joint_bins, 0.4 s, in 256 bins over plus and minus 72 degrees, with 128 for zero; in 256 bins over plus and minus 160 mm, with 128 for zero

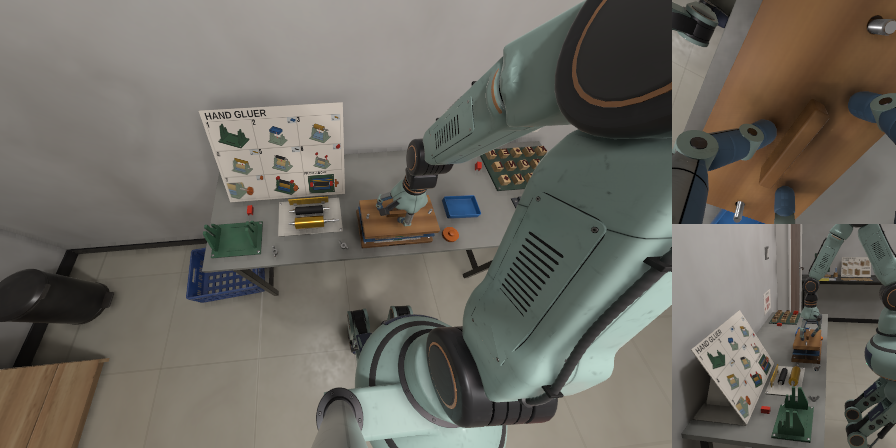R joints 2 14 130 -2 26 -2, 343 -17 105, 1 -2 -100, 100 2 1, 73, tips 0 -15 146, 51 30 146, -51 30 146. Torso joints 256. Base. Camera 35 205 703, 44 -4 -90, -9 -100 0

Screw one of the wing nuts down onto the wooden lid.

129 125 123 129 135 123 120 128 113 128 119 122 128 137 123 128 128 128 128 128
